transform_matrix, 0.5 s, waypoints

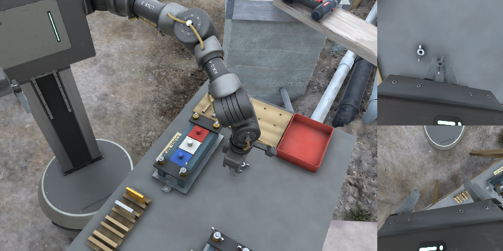R 362 -138 1138, 0 0 -100, 0 100 0, 110. L 668 380 884, 1 0 -100, 46 -89 0, 17. Base. Camera 1036 -24 1716, -54 35 -76, 53 85 1
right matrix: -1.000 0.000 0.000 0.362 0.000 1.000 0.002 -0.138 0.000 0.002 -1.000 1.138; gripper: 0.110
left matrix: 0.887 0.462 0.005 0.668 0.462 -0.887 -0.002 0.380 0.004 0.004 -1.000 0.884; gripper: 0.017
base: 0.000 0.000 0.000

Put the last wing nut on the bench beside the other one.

right matrix: -1.000 0.000 0.000 0.360 0.000 1.000 0.002 -0.138 0.000 0.002 -1.000 1.137
left matrix: 0.891 0.454 0.008 0.674 0.454 -0.891 -0.006 0.379 0.004 0.009 -1.000 0.858; gripper: 0.034
